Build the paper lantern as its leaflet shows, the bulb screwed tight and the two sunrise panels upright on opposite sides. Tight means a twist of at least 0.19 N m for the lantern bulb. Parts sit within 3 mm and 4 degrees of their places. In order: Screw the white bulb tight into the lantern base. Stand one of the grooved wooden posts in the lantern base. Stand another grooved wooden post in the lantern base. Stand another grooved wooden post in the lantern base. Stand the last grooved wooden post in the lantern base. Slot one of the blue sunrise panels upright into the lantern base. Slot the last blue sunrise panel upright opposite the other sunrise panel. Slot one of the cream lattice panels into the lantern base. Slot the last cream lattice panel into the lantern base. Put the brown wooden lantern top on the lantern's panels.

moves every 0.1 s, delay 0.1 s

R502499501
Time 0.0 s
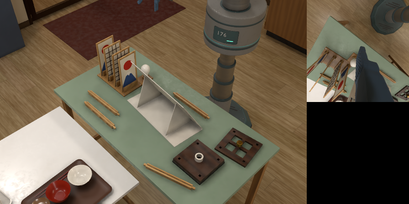C546 R500779708501600500590499457090e562641709

R503500503
R504501506500498500500
R507504511500497500500
R510507517500496500500
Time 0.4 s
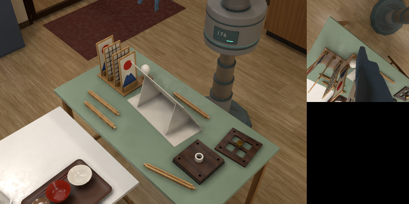C546 R501780710501600500591499459090e561641711

R512508520500495500500
R512507520500495501500
R510505516500496501500
R508504511
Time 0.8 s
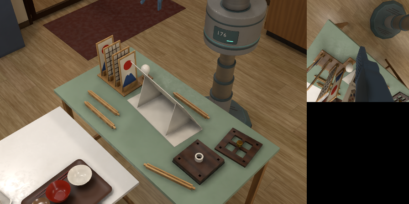C546 R505784718500600499594500465090e561642714

R505502507
hold
hold
hold
R501498500500499500500
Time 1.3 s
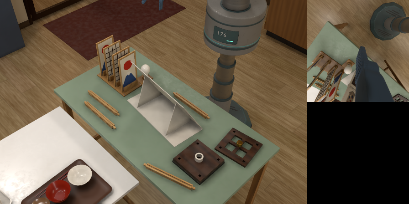C546 R506784719500600500594500466090e561642715

B501500500
R501499501500500500500 B506503500
B516509500
R502499498 B527515500
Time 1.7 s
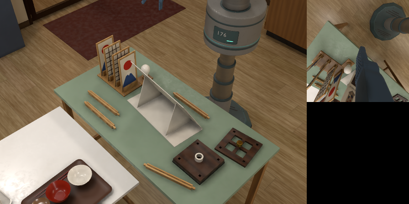C546 R506784719500600500594500467090e561642714

B537519500
B545524500
B551527500
B556530500
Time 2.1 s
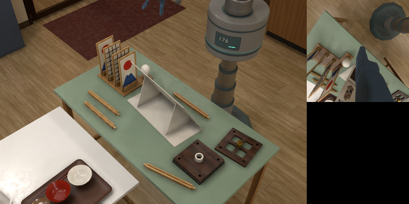C546 R507784702500600500594500466090e562642697

B559531500
B559531500
B556530500
B552528500
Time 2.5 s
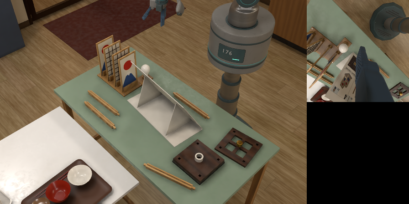C546 R508784674500600500594500466090e563642670

B546524500
B537519500
B528515500
B518510500
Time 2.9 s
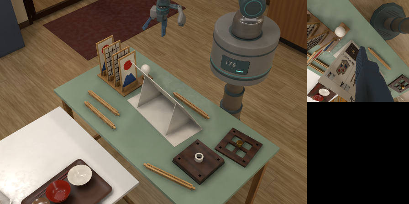C546 R509784651500600500594500466090e564642648

hold
hold
hold
hold
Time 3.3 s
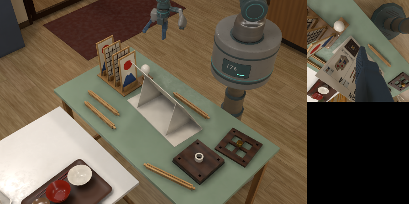C546 R509784647500600500594500466090e564642643

hold
hold
hold
hold
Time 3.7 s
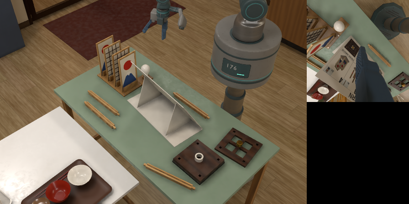C546 R509784647500600500594500466090e564642643

hold
R502503500e499505500
R502509500e499511500
R502516500e499518500
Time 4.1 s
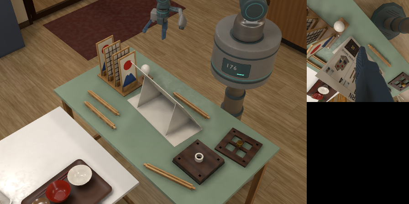C546 R509785647500600500594500466090e564642643

R501522501e497523500
R501527501e494526501
R501524501e496524500
R502519500e499521500
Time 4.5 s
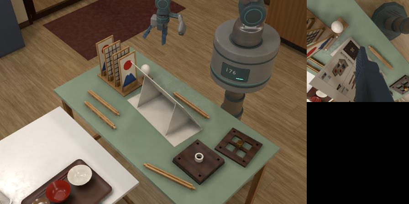C546 R509796647500600500594500466090e562654643

R502518500e500520500
R502519500e499521500
R501519501e499522500
R501519501e499522500
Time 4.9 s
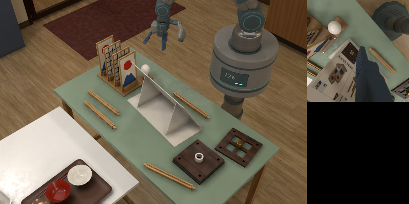C546 R509804647500600500594500466090e562660643

R501519501e500521500
R502519500e499522500
R502519500e499521500
R501518500e500520500
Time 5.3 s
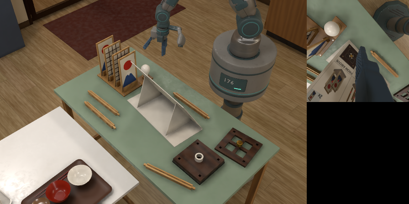C546 R509814647500600500594500466090e563671643

R501514501e503519500
R501507501e504512500
hold
hold
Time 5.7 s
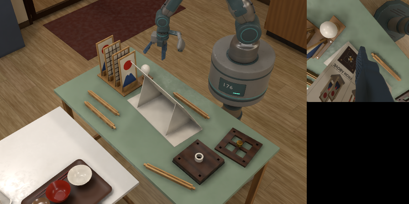C546 R509819647500600500594500466090e564676643

hold
hold
hold
R498502502
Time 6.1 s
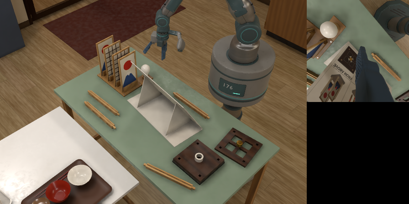C546 R509819647500600500594500466090e564676643

R494506504500499499485
R489511507
R484515509500498499481
R480520512500498500500
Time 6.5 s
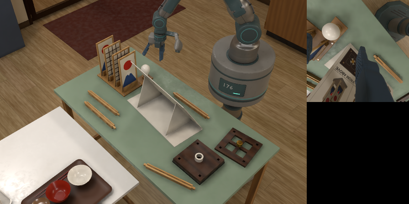C546 R505823649502600500595498467073e560679644

R477523513500498501500
R478521510500497501500
R482517506500497502500
R490512503500498502500
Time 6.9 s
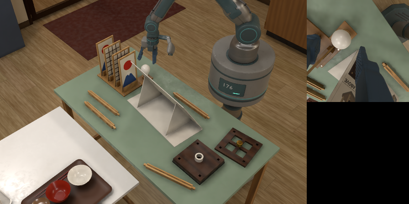C546 R495832653502600500596498471071e549688647

R497509502
R500504501
hold
hold
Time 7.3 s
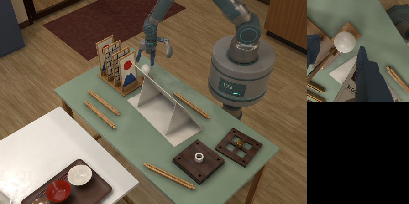C546 R493836654500600500596499472071e545691648

R501499500
hold
hold
R502498501
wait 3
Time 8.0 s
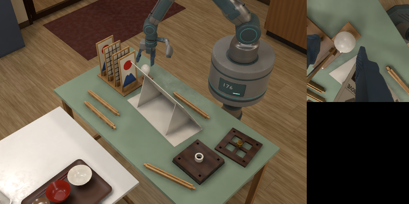C546 R493836654500600500596500472071e546691648

R501504500
R501512500
R501521500
R501527500500499500503
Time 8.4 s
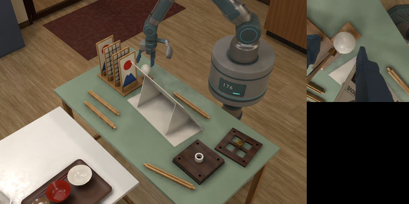C546 R493838654500600500596500472071e544693648

R500526500
R500521501500500501491
R498514502
R497508502
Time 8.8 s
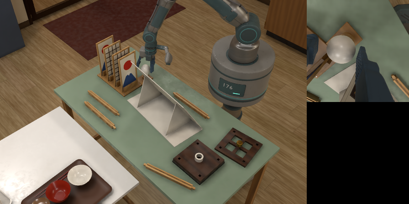C546 R493849654500600500596500473074e538700648

R497503501
hold
hold
R502499500500500500487
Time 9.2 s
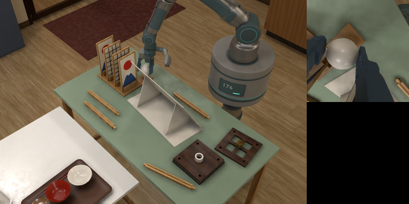C546 R491852654500600500596500473062e536702649

hold
hold
hold
R501499501500500500495
hold
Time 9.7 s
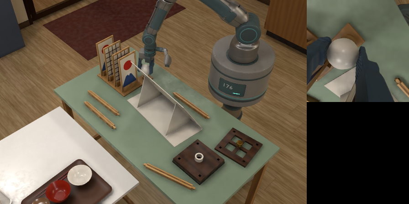C546 R491852654500600500596500473053e536702649

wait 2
R502492500
R502484500
R502472500
R503463498
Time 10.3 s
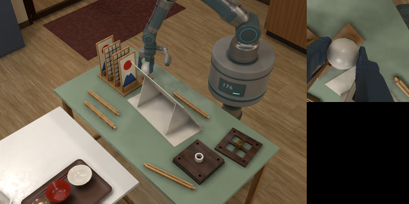C546 R492848654500600500596500473053e539698648

R511458489500497503500
R521456478501494505500
R524457467501492507500
R522459459500490507500
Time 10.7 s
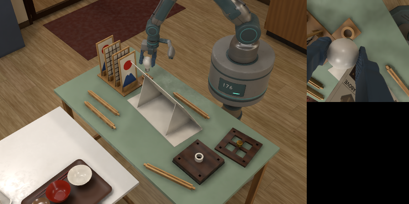C546 R496832649495600500597504477053e550687644

R519460455499489507500
R516460454498489506500
R515460453498488506500
R515461452498487506500
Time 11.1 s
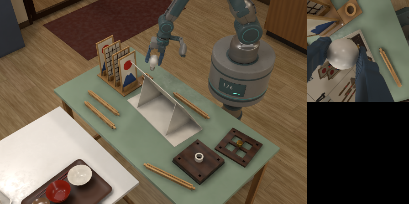C546 R504815631485599499598515492053e569673635

R515463451498487505500
R516464450497487505500
R516465448497486505500
R516467447497486505500
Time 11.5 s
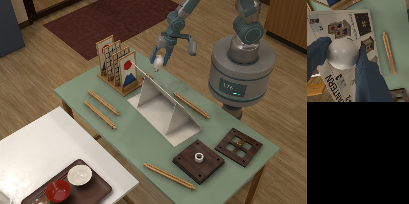C546 R510800610477597494597524510053e587666630

R515470445497485504500
R514473443496485504500
R513476441496485504500
R513480439496485503500
